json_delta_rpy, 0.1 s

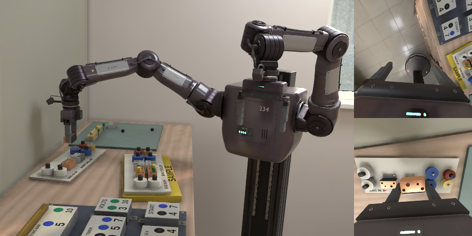R 400 -686 109, -1 0 -100, -89 -45 0, 60. L 494 137 318, 0 0 -100, 0 -100 0, 110. Base. Camera 1520 465 560, -84 -49 -22, -51 86 5

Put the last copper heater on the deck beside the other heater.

{"right": {"position": {"x": 21.7, "y": 7.5, "z": -3.5}, "rotation": {"roll": -0.1, "pitch": -0.3, "yaw": -1.7}, "grip": 0.45}}
